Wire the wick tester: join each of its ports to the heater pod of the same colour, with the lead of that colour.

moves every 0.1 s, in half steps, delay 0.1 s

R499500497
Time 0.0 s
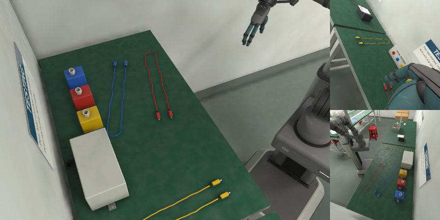C550 R583659473500600500432500426081t513490603i518589604m503590605e654628442

R476510490498504499500t500506501i500494501m500494500
R443528480499512497500t500511501i500489501m500488500
R410546471497518497500t500511501i500488501m500488500
R394554464495522496500t500512500i500489500m500488500
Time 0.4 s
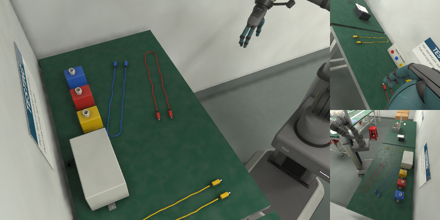C550 R578661472501600499430500429071t513497605i518580606m503582605e653628443

R388556462495522496500t500511500i500489500m500488500
R385558463495522496500t500512500i500489500m500488500
R386558461497522497500t500512500i500489500m500488500
R386558461497524497500t500511500i500489500m500489500
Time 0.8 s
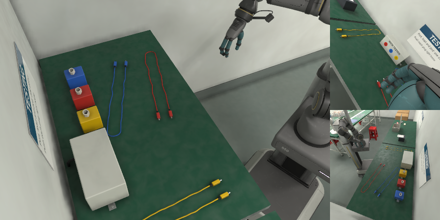C550 R561670466503600496422500438044t513510605i518567606m503567605e646629446

R386558461496524499500t500509500i500494500m500495500
R386558461494524498500t500503500i500495500m500496500
R385558463494524498500t500499500m500499500
R385558463494524498500t501508498i500492498m500495499
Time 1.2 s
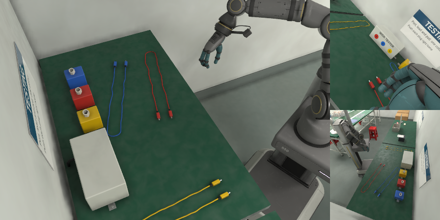C550 R543680460505600493414500448027t513519605i518558606m503559605e636632451

R386558461494524498500t500502500i500500499m500499500
R388560462496522499500i500501500e413538502
R390562463496522499500
R393566462496522500500
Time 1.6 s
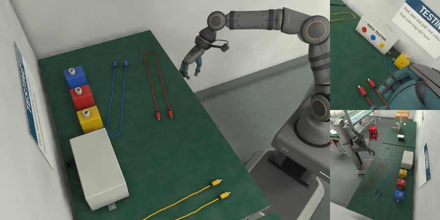C550 R525689454506599489408501460023t513521605i518557605m503557605e623638454

R403578464494524500500e426554503
R420592464494524500500e439556508
R443604469494524500500e458550513
R468608472496522500500
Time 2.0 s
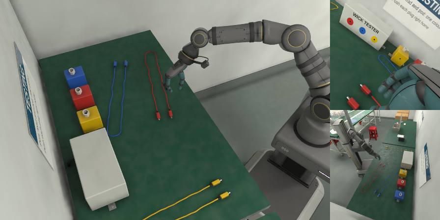C550 R511700449505599485405500470024t513521605i518557605m503558605e610647454

R487588480497518501500
R496554488
R500524494500504500500
R499506497
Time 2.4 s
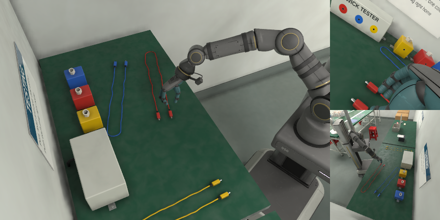C550 R507716445503598482402500481024t513521605i518557605m503558605e606651455

hold
hold
R501526492
R501552487500498500500
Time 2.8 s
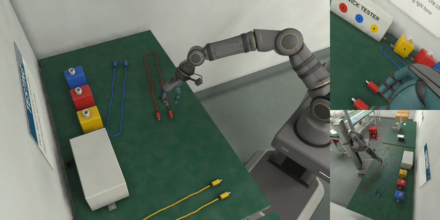C550 R507716445504598482402500481024t513521605i518557605m503558605e606651455

R502568484
R501562486
R502548490
R503532493
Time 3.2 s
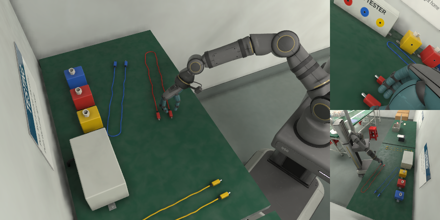C550 R507726443504598482402500480024t513521605i518557605m503558605e604655457

R501518496
R501508498
hold
hold
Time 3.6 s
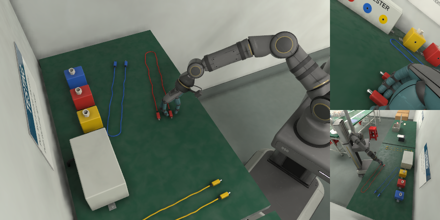C550 R507729442504598482402500480024t513521605i518557605m503558605e604656457

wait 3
R499498497
hold
hold
R499500497
R498502499t500503500i500497500m500497500
Rt500506500i500495500m500495500
Ri500495500m500495500
R499500497t500505500i500495500m500495500
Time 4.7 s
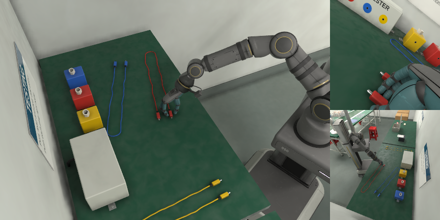C550 R507729442504598482402500480019t513523605i518555605m503555605e604656457

Rt500505500i500495500m500495500
Rt500505500i500495500m500495500
Rt500500499i500499500
Rt500507498i500496499m500498499
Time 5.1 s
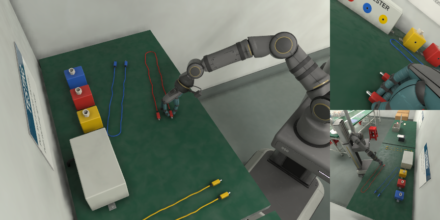C550 R507729442504598482402500480010t513527605i518550606m503551606e603656457

Rt501513495i499492497m500497498
Rt502518493i499489495m500496497
Rt502517494
Rm500494498
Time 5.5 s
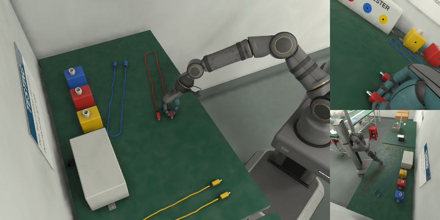C550 R507729442504598482402500480008t513529604i517549605m503550605e603656457

Ri500489496
hold
hold
R500474500
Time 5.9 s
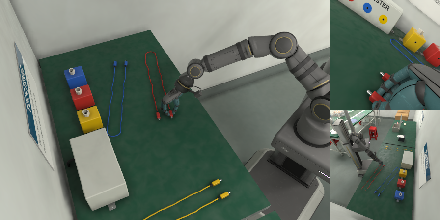C550 R507729442504598482402500480008t513529604i518549605m503550605e603656457

R500446500
R500410500
R501398498
R499418497
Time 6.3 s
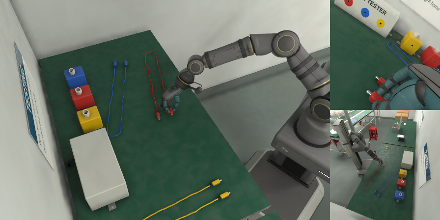C550 R507723442504598482402500480008t513529604i518549605m503550605e605654456

R499452497
hold
hold
hold
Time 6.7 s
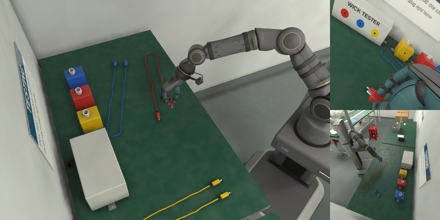C550 R507712442504598482402500480008t513529604i518549605m503550605e606650455

hold
B502497497
B507490488
B515479474
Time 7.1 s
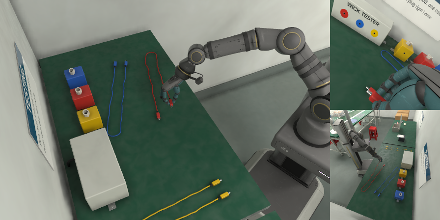C550 R506712443503598482402500480008t513529604i518549605m503550605e606650455

B524467460
B530457449
R496502500498500499500 B534451441
B536447436
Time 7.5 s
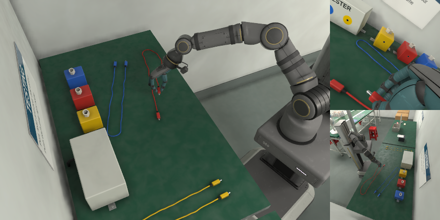C550 R492712463501598482400500492008t513529604i518549605m503550605e595650461

B537445435
B536446437
R500500500 B533451442
B529459450
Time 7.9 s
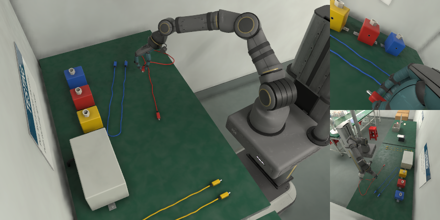C550 R475712497498598481401500510008t513529604i518549605m503550605e576650477

B522469461
B515480475
Rt501516495m501494497 B506491489
hold
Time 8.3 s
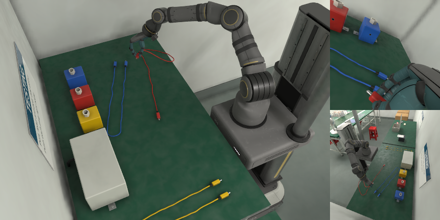C550 R468713516496598481402500520008t513529604i518549605m503550605e566650488

hold
hold
hold
hold
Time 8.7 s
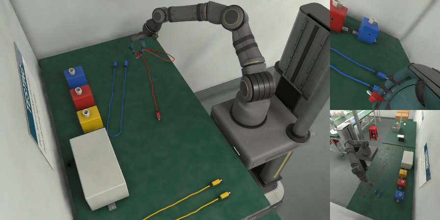C550 R469712516496598482402500520008t513529605i518549605m504549605e566650488

hold
R485500473500514500500
R469502447500528500500
R455504424500538500500e472456450
R451506418500542500500e466460446
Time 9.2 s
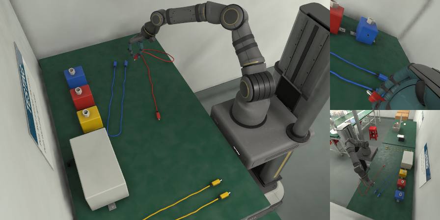C550 R466713511495598482404500528008t513529605i518549605m504549605e565648486

R450506415497544501500e461464441
R450504414497544501500e456468433
R452504414497544501500e453472430
R451504416499544502500e450480431
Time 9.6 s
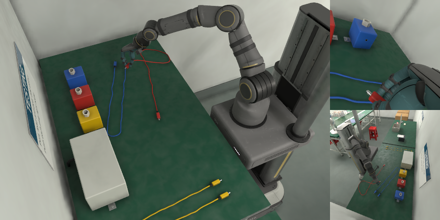C550 R458714498491598483414501551008t513529605i518549605m504549605e558642477

R451502418499544502500e452490438
R450504415499544502500e452502449
R449504417499544502500e450514457
R446508418499544504500e446524463
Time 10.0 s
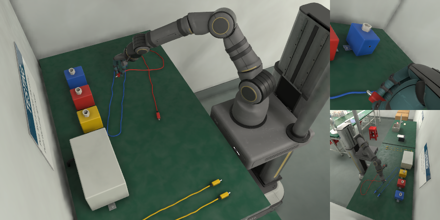C550 R450715484486598485428501570008t513529605i518549605m504549605e550639467

R444514424499544504500e440538472
R441520427499544502500e434554476
R438528439499538502500e429570483
R440532450499530502500e432578486
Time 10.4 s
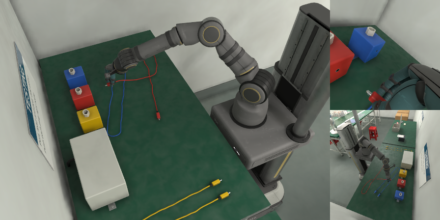C550 R441717472482598488448500585008t513529605i518549605m504550605e541645461

R456526470501518503500e454560490
hold
hold
hold
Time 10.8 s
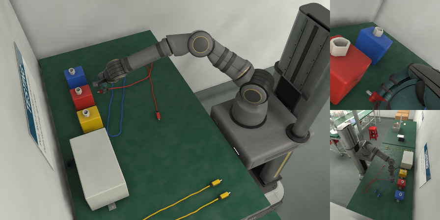C550 R434721467480598491457500590008t513529605i518549605m504550605e532655459

hold
R488498497498502499500
R475496497497506501500e481532499
R469496492e475540497
R472498493e477538497
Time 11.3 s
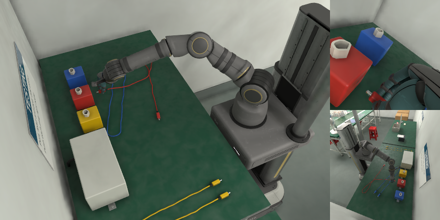C550 R433721467480597491457500590008t513529605i518549605m504550605e531657459

R480500492e485528494
R483500493e487524495
R486500492e489522496
R487498495e489520496
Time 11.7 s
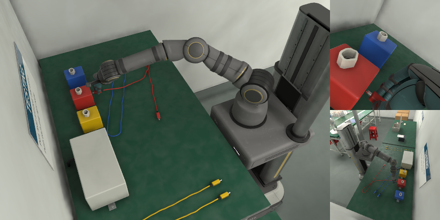C550 R428721465479597490459501591008t513529605i518549605m504550605e528663458

R486498492e490522494
R486498492t504517494
R487500490
hold
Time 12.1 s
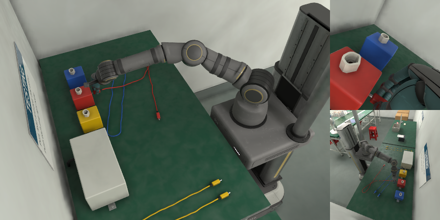C550 R427720465479597490460500591008t510529604i518549605m504550605e526666458

R498500495
R503500497
R505500498t507517494m500493497
R503500497
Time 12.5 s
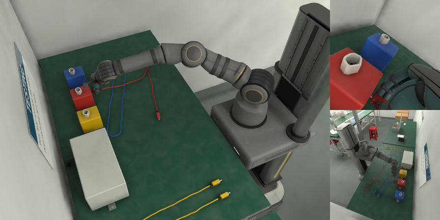C550 R426720465479597490460500591008t510529604i518549605m504550605e526666458

hold
hold
hold
Rt503509497i499495498m500497498
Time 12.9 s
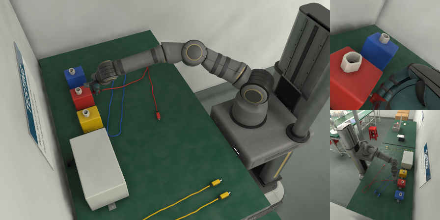C550 R427720465479597490459500591008t512529605i518549605m503549605e527665458

Rt499500500i500499500m500500501
R500498500t500499500i500501500m500501500
Rt500499500i500502500m500502500
Rt501498500i500502500m500502500
Rt501498500i500503500m500503500
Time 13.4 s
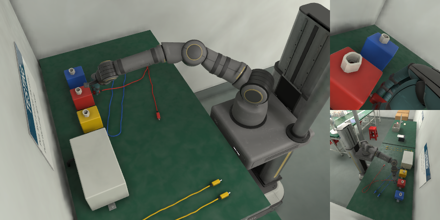C550 R427720465479597490459500591012t512526605i518551605m503551605e527665458

Rt501496500i500503500m500503500
Rt500497500m500503500
Rt500499500i500502500
hold
hold
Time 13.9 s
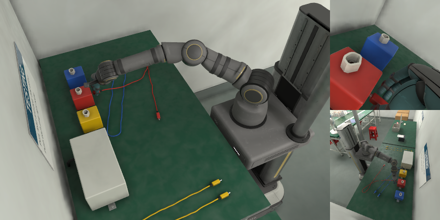C550 R427720465479597490459500591019t512523605i518555605m503555605e527665458

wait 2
R502500501
R511500504
R526502510
R535504514
R538506513499498502500
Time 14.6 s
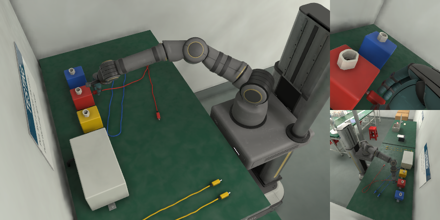C550 R429721466479597490459500591019t512523605i518555605m503555605e528664460

R529504509e524480531
R517502505
hold
hold
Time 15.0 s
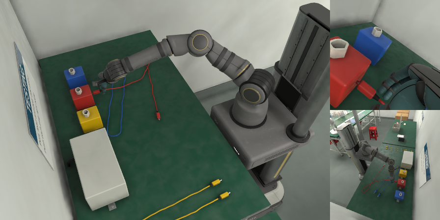C550 R434721467478597490458500591019t512523605i518555605m503555605e532660465

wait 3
Rt500507500i500495500m500495500
R499500497
Rt500507500i500494500m500495500
Rt500507500i500494500m500495500
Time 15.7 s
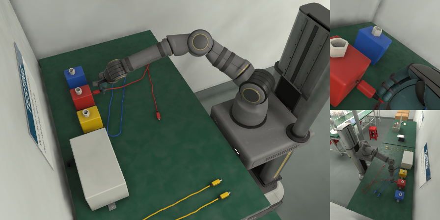C550 R434721467478597490458500591012t512528605i518552606m503552605e532660465

Rt500506500i500494500m500495500
Rt500506500m500495500
Rt500502499i499499499m500494500
Rm500494500
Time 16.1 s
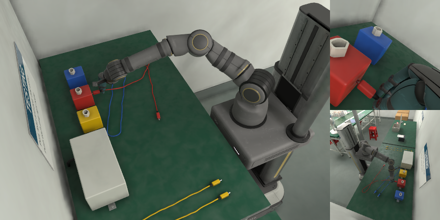C550 R434721467478597490459500591003t512532606i518548607m503546606e532660465

R498500499m500493499
R497500501t501509497i500495498m500497498
R494500500t502519494i500489497m501496497
R493500497t503528489i499485494m501494495
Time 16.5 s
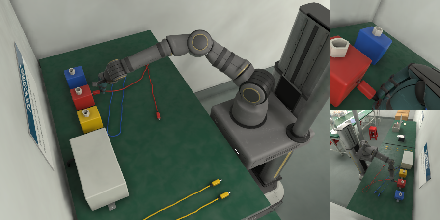C550 R433721467478597490458500591002t512530605i517547605m503542606e532660465

R490500494t504529487i499484493m501492495
R486500492i499483492
R482500491
R481498488
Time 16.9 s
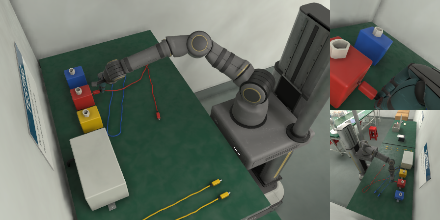C550 R433722467478597490459500591000t511534605i514547605m504543605e531661464

R482498486
R481500484
hold
hold
